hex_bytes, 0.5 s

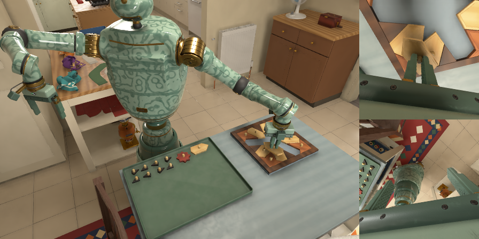R -537 549 739, 0 100 0, -97 0 26, 110. L 391 794 760, -1 100 1, 99 1 -11, 11. Base. Camera 1670, -3 63 77, 100 5 0

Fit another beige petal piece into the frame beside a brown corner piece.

80080080080080080000098CBEC88880A7E86B2FFF800800800
